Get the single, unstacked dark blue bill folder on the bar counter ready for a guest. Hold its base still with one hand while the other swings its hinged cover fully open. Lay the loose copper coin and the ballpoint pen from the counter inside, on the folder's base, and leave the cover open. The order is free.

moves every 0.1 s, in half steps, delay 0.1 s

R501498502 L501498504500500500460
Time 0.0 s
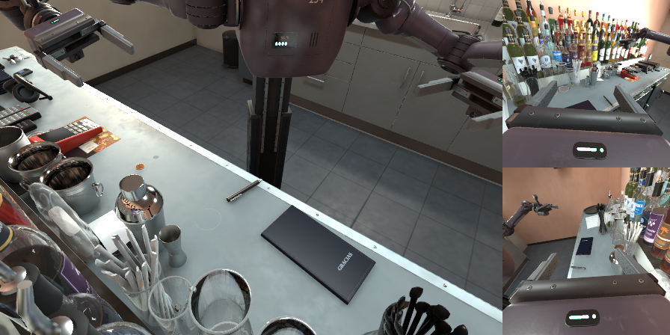C544 R435560374583529453448514416110e408550484 L584566356405507470470505595110e652581454

R512504499501500502500 L498508501501496498460
R527514492501502504500 L495524495505492495460
R550528484504502507500 L488546489508484492500
R570540476506502513500 L484568482511478487460
R581548471506502515500 L481580478514474484460
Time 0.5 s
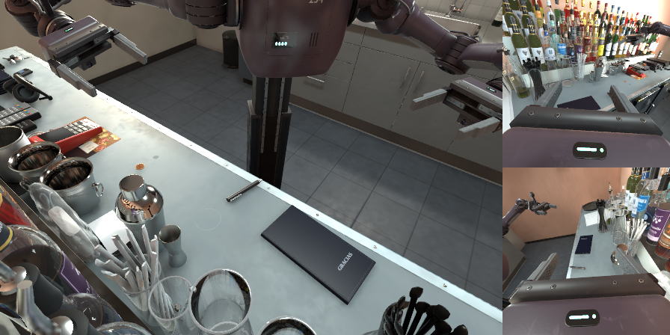C544 R445566371581536453446513417110e407551483 L581576353410516460460502592077e651583456

R583548468506504513500 L481580476514472484460
R583548470508504512500e478506458 L481580478514472484460
R581548471508504514500e477500446 L482580480514472484460
R581548471506504515500e478494438 L482580480514472484466
R581550471506504515500e477494425 L482580480516472483500
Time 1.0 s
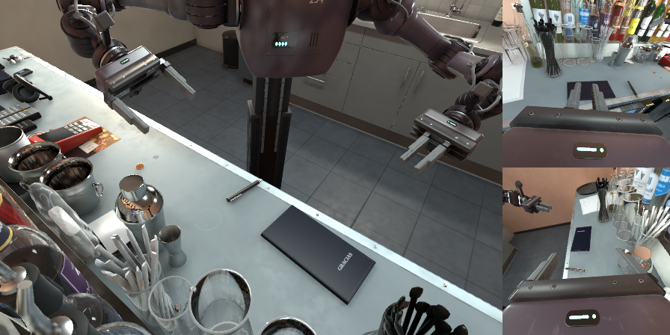C544 R468580361574549454442512419110e401551470 L576599346427535442437498578005e649588458

R581548471506504513500 L482580480516472483500
R581548471506504513500 L482580480514472484500
R583550470508504514500 L484578480514474484500
R583548470508504514500 L484576482512476484500
R581548469506504515500 L484574480509480487500e462540477
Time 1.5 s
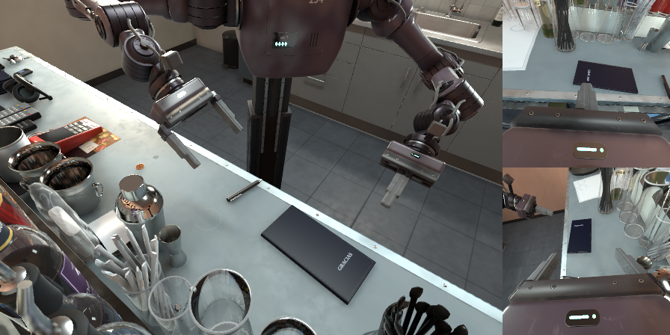C544 R491594353565561455438509422110e398550442 L571621340449554433420499560000e642596452

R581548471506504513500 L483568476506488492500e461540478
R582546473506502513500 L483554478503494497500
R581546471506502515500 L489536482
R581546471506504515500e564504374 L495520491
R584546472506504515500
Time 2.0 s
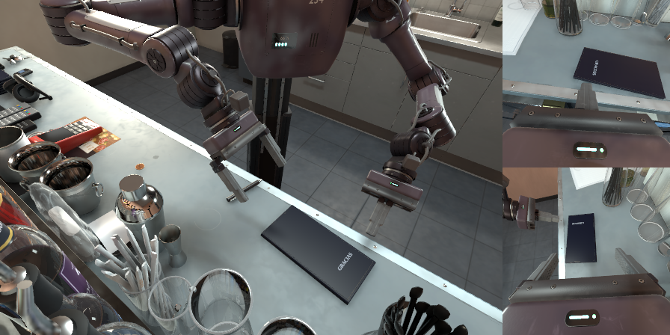C544 R513608344555572458435506424110e409552407 L567634334455558431416500555000e635603448

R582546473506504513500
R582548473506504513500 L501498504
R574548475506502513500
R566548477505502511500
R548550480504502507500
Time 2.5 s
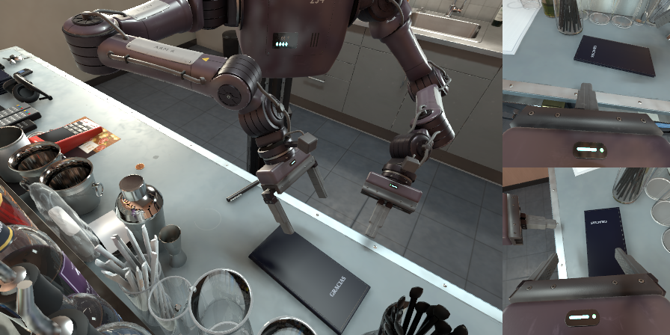C544 R535621336544581461432502426110e432555383 L567634334455557431416500555000e635603448

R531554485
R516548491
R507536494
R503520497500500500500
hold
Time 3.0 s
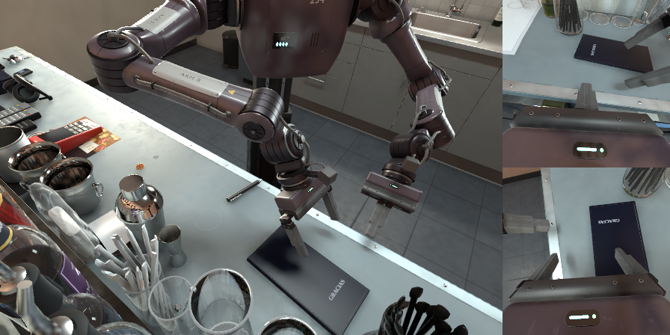C544 R540633332543582462432501427110e439560380 L567634334455557431416500555000e635603449

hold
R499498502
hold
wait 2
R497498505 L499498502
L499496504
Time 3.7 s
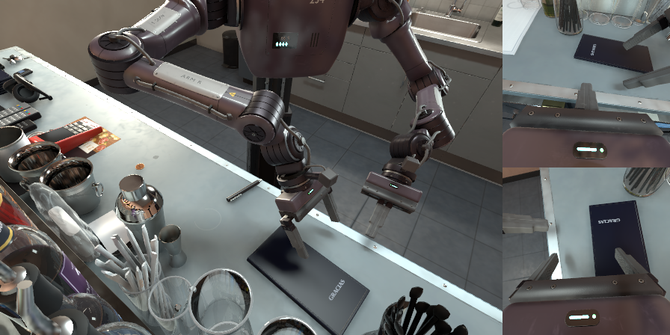C544 R540633333543582462432502427110e439560380 L567634334455557431416500555000e635603449

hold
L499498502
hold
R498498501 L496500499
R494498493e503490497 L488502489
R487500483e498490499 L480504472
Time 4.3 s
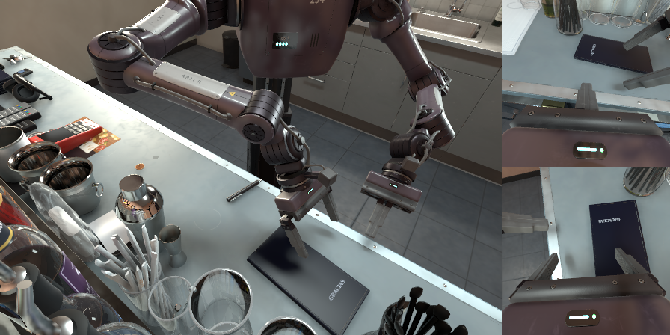C544 R539633332543582462432502427110e439559380 L567634334455557431416500555000e634604447

R479504469e496498501 L469506455
R472506458 L461508444500498500500
R469506455 L466506453
R472504458498500501500 L477504469
R479502471 L488500489
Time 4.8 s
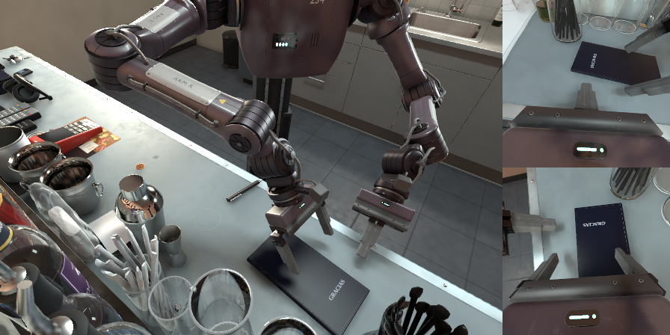C544 R533635322543582462432502427110e437559381 L558636321456558431416500554000e626607436

R487500485 L498496501
R494498493
hold
hold
hold
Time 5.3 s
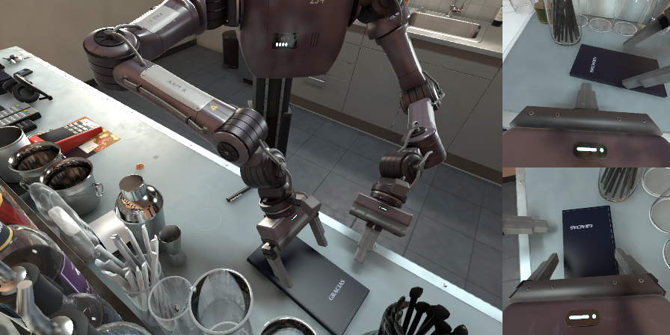C544 R531635318543582461432501427110e437559381 L558636321456557431416500554000e625607435

hold
R501500502
R502502501
R504504501
R504506499
R504506499
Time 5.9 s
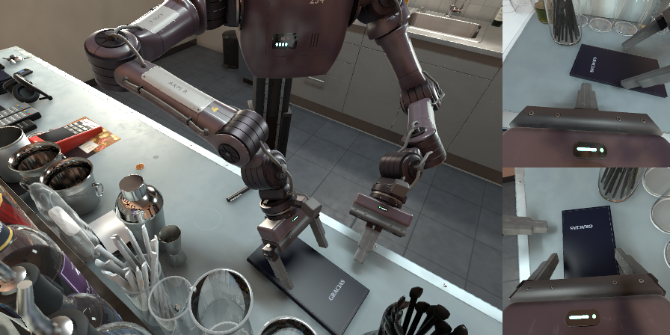C544 R531636318543582461432501427110e438559380 L558636321456557431416500554000e625607435

R504506501
R504506501
R500506500
R498506501
R499508502
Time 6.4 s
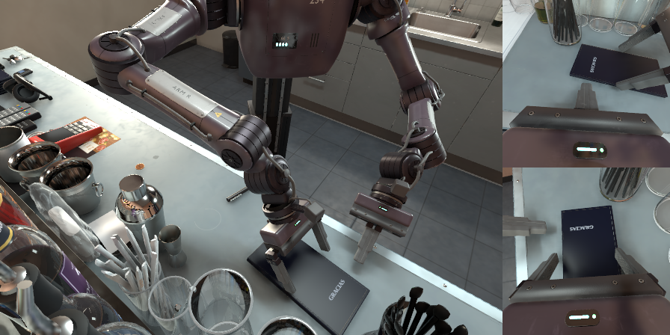C544 R532638317543582461432501427110e439560380 L558636321456557431416500554000e625607435

R501508504
R501508504
R501498502500500500500
hold
R501498502
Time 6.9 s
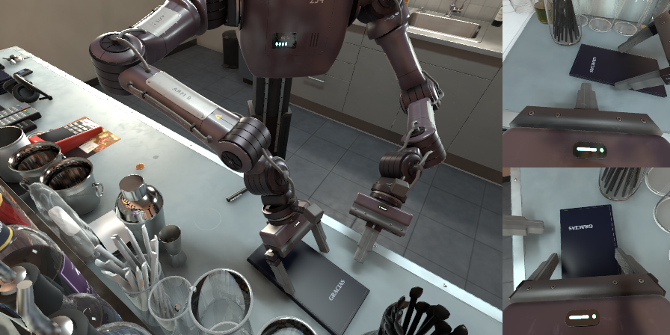C544 R532638317542582461432500427110e439561380 L558636321456557431416500554000e625607435

hold
hold
hold
R499504504502500499500 L501498504
R501510504 L504498507
R506510513 L513498515
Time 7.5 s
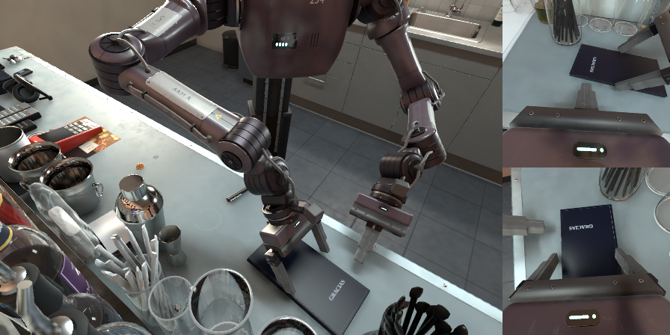C544 R532638317543582461432501427110e439561380 L558636321456557431416500554000e626606436

R513510523 L521500521
R523510537 L526498526
R528510546 L527498530
R527510544 L524498526
R520508534 L516498520
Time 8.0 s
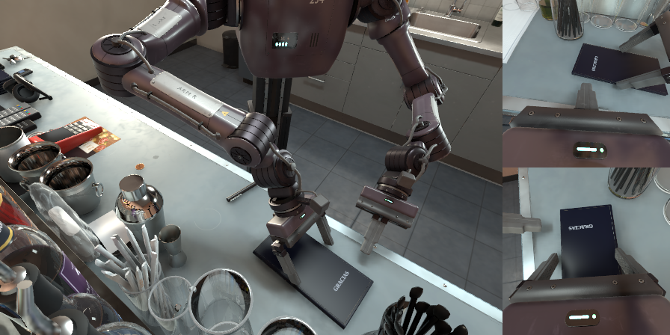C544 R537639324542581460432499427110e440562380 L564636327456557431416500554000e631605443

R510502520 L510498512
R503492510
R502482506
R501472502 L499498502
R499478502
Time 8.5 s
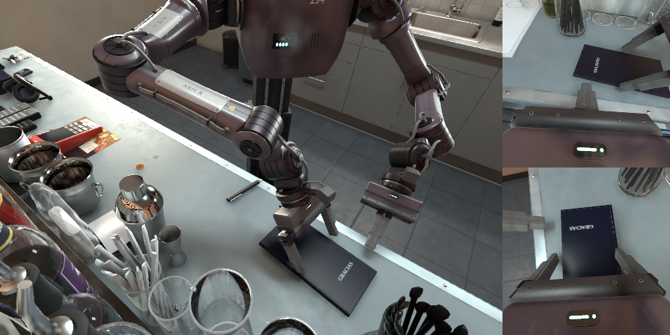C544 R539637327542582461432501427110e440561379 L566636329456557431416500554000e633604444

hold
hold
hold
R501500502
hold
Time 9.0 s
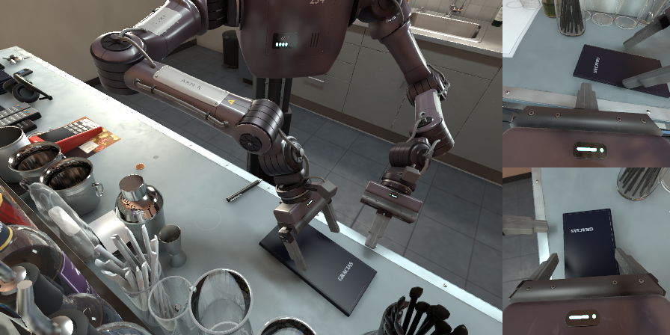C544 R539635327543582462432501427110e440560380 L566636329456557431416500554000e633604444

hold
R501500504
hold
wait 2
R499500502
R499502502
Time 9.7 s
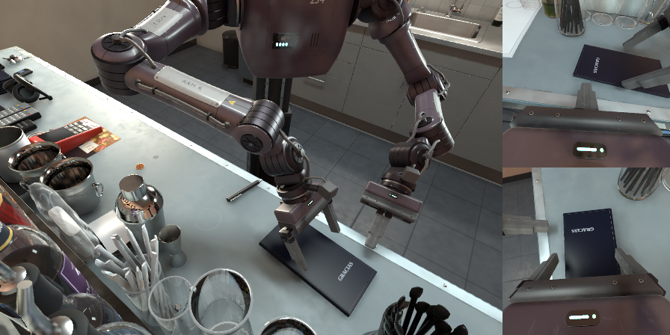C544 R539635327543582462432501427110e441560379 L566636329456557431416500554000e633604444

R497506503
R497508503
R499508502
R499506502
R499506502500498500500
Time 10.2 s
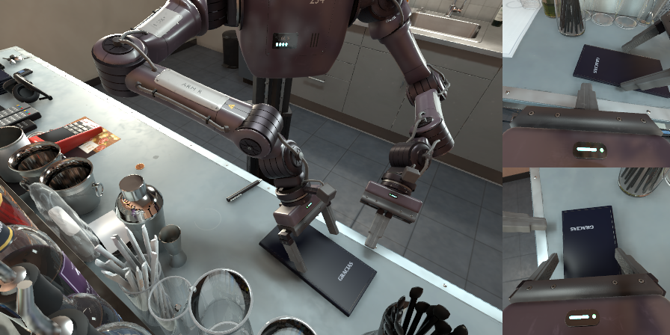C544 R539637327543582462432501427110e441562380 L566636329456557431416500554000e633604444

R498506501
R499506502
R499506502
R499508502
R499498502500500500500
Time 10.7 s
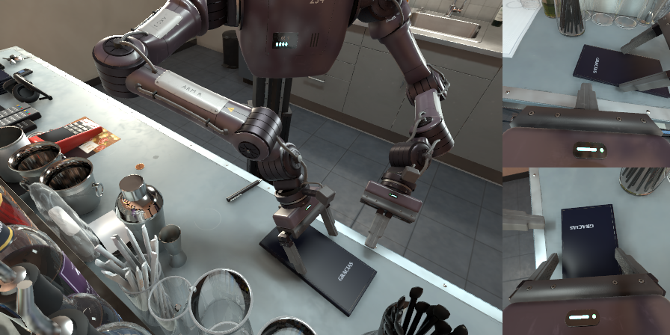C544 R539638327543582461432500426110e441562380 L566636329456557431416500554000e633604444

hold
hold
hold
hold
hold
R501510502
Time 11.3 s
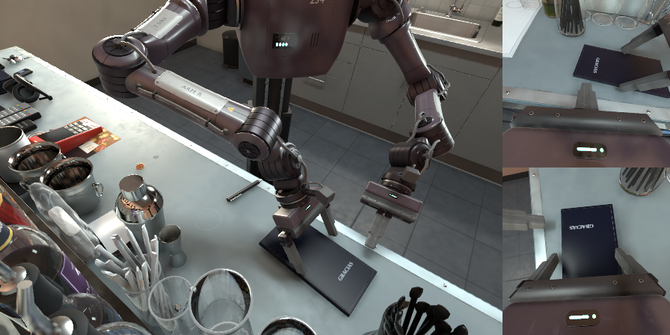C544 R539638327543582462432501426110e440562380 L566636329456557431416500554000e633604444

R501520502500500500496
R497524505
R497524503
R497524503
R497524505508500498496
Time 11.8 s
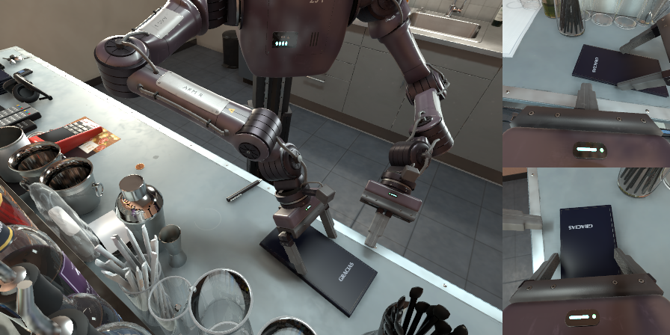C544 R539639326542581458432497427106e441563380 L566636329456557431416500554000e633604444

hold
R497522505510500497496
R495520504513498494500
R495514504518498489500
R494508502523498485500
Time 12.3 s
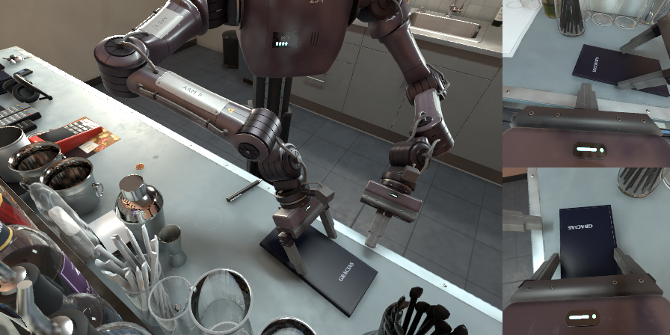C544 R539638326544581461432501427105e440563380 L566636329456557431416500554000e632604444

R494504502528498480500
R492500500529498477500
R491498498529498477500
R491500498528500480500
R491502498524500483500
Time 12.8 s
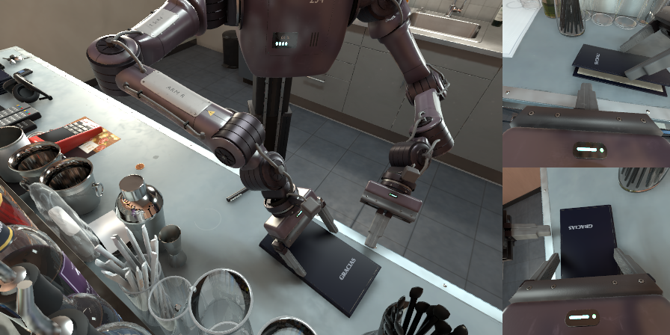C544 R537634325559578478436528429105e436563382 L566636329456557431416500554000e632604444

R492508500516500489500
hold
hold
hold
hold
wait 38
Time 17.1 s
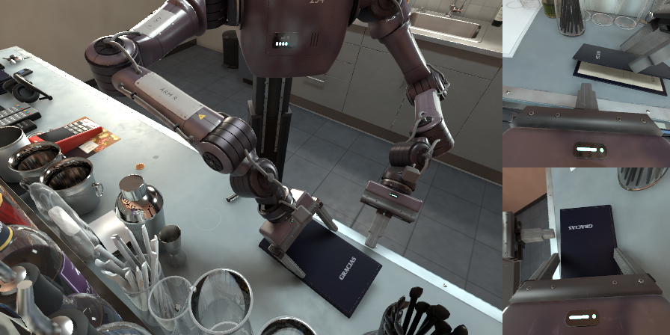C544 R537633324562576481437534430105e436564383 L566636329456557431416500554000e633604444

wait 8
L491500490
L483500476
L475500463
L469502457
L472506458
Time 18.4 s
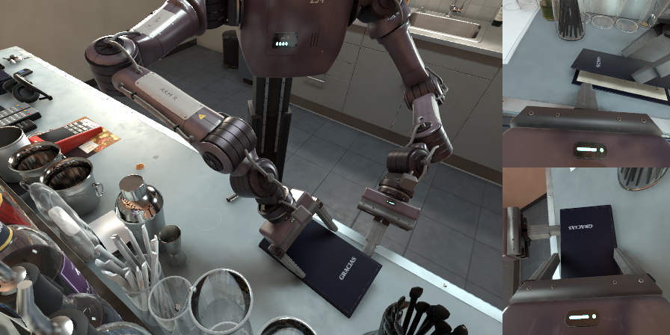C544 R537633324562576481437534430105e436564383 L561637322456557431416500554000e627606437

L478510467
L484512480
R497514505506502498508 L490512488
R498510507504500501500 L496514495
R498504509503502503500 L500518500
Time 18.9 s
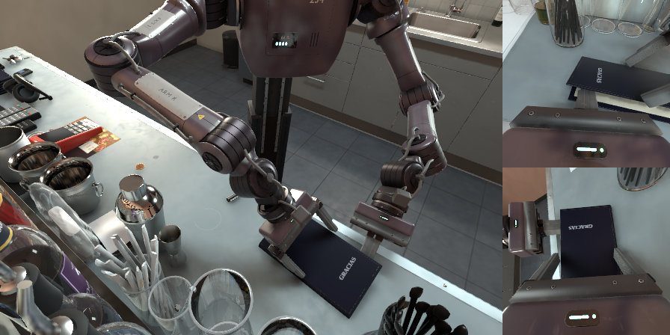C544 R537633324562576481437534430104e436564383 L557638316455556430416500554000e623606432

R499500513497506505500
R499496517490514509500
R497492519483520513500
R495494520477524515500
R496500522478524517500 L502518506
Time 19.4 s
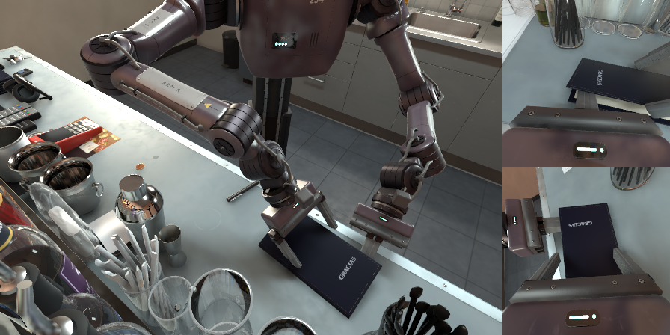C544 R536632328551578463425519437103e433563384 L557638315455556430416500554000e623606432

R493504521480526516500
R489508520480526518500
R487510520480526518500
R483506515482528518500
R480506512482528518500
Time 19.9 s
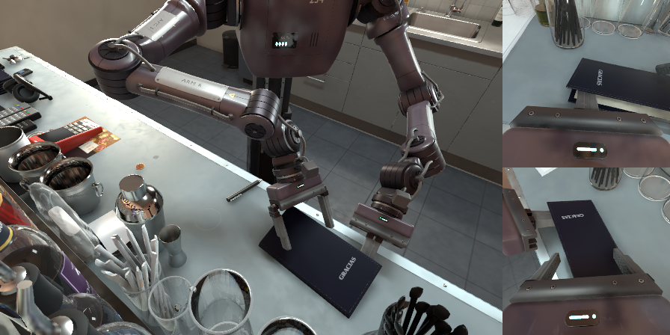C544 R533634334526575439410496457103e439565381 L557638315455556430416500554000e623606432

R477502508482528518500
R477498508483528515500
R485494504490522509500e551526490
R490492503495516504500
R493490504496512501500
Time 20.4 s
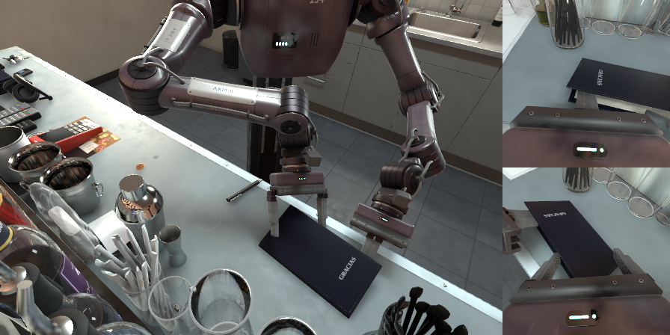C544 R528633335504569427404482478103e451572378 L557638315455555430416500554000e623606432

R524494518499504496500e548464478
R539496528500502494500e582388458
R501494510499510502500e600336464
R453480482493524506500e585344491
R450460477491532498500e555400505
